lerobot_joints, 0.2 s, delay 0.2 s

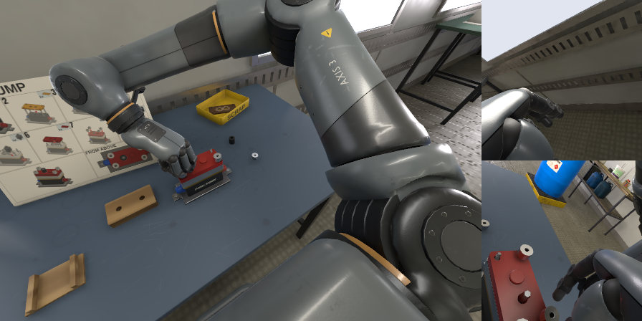R joints 113 42 -105 87 -49 107 17, 427 -58 954, 0 1 -100, -76 -64 -1, 16, tips 16 24 123, 26 69 125, 6 44 75, -13 41 66. L joints -35 59 64 135 60 -101 45, 313 566 1011, 0 1 -100, -70 -71 -1, 96, tips 17 13 122, 29 -106 123, 6 -107 125, -18 -107 121. Torso joints 532. Base. Camera 118 -41 1285, 57 -35 -74, -52 -85 0
{"right_j1.pos": 113.2, "right_j2.pos": 42.5, "right_j3.pos": -104.8, "right_j4.pos": 87.3, "right_j5.pos": -48.9, "right_j6.pos": 107.2, "right_j7.pos": 16.6, "right_grip.pos": 17, "right_thumb_x.pos": 16.3, "right_thumb_y.pos": 23.9, "right_thumb_z.pos": 123.3, "right_index_x.pos": 25.5, "right_index_y.pos": 68.8, "right_index_z.pos": 124.7, "right_middle_x.pos": 5.6, "right_middle_y.pos": 43.8, "right_middle_z.pos": 75.1, "right_ring_x.pos": -13.1, "right_ring_y.pos": 40.5, "right_ring_z.pos": 66.3, "left_j1.pos": -35.3, "left_j2.pos": 59.3, "left_j3.pos": 64.3, "left_j4.pos": 134.6, "left_j5.pos": 60.4, "left_j6.pos": -100.9, "left_j7.pos": 44.6, "left_grip.pos": 100, "left_thumb_x.pos": 16.9, "left_thumb_y.pos": 12.7, "left_thumb_z.pos": 122.0, "left_index_x.pos": 29.1, "left_index_y.pos": -106.0, "left_index_z.pos": 123.5, "left_middle_x.pos": 5.6, "left_middle_y.pos": -106.9, "left_middle_z.pos": 124.6, "left_ring_x.pos": -18.0, "left_ring_y.pos": -107.0, "left_ring_z.pos": 121.0, "t1.pos": 531.9, "forward.pos": 0.0, "left.pos": 0.0, "turn_left.pos": 0.0}

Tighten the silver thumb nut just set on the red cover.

{"right_j1.pos": 123.3, "right_j2.pos": 43.7, "right_j3.pos": -105.7, "right_j4.pos": 101.9, "right_j5.pos": -69.8, "right_j6.pos": 102.1, "right_j7.pos": -23.7, "right_grip.pos": 17, "right_thumb_x.pos": 15.9, "right_thumb_y.pos": 24.5, "right_thumb_z.pos": 123.3, "right_index_x.pos": 25.6, "right_index_y.pos": 69.5, "right_index_z.pos": 124.7, "right_middle_x.pos": 5.6, "right_middle_y.pos": 43.8, "right_middle_z.pos": 74.7, "right_ring_x.pos": -13.3, "right_ring_y.pos": 40.4, "right_ring_z.pos": 65.6, "left_j1.pos": -35.3, "left_j2.pos": 59.4, "left_j3.pos": 64.4, "left_j4.pos": 134.6, "left_j5.pos": 60.5, "left_j6.pos": -101.0, "left_j7.pos": 44.6, "left_grip.pos": 100, "left_thumb_x.pos": 16.9, "left_thumb_y.pos": 12.7, "left_thumb_z.pos": 122.0, "left_index_x.pos": 29.1, "left_index_y.pos": -106.0, "left_index_z.pos": 123.5, "left_middle_x.pos": 5.6, "left_middle_y.pos": -106.9, "left_middle_z.pos": 124.6, "left_ring_x.pos": -18.0, "left_ring_y.pos": -107.0, "left_ring_z.pos": 121.0, "t1.pos": 531.5, "forward.pos": 0.0, "left.pos": 0.0, "turn_left.pos": 0.0}
